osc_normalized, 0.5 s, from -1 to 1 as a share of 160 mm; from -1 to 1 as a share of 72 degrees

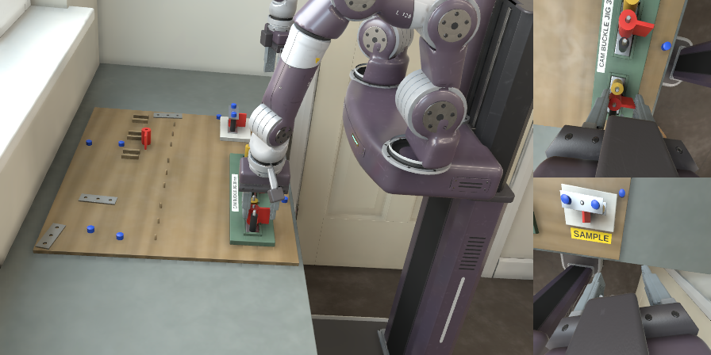R 288 -367 145, 0 1 -100, 34 -94 -1, 68. L 340 154 54, -1 -21 -98, -100 0 1, 44. Base. Camera 448 1184 759, -9 -85 -52, -99 5 11

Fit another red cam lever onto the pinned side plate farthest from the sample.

[0.000, 0.000, 0.000, 0.000, 0.000, 0.000, -0.44, -0.002, -0.002, 0.001, 0.001, -0.001, -0.007, -0.17, 0.000, 0.000, 0.000]
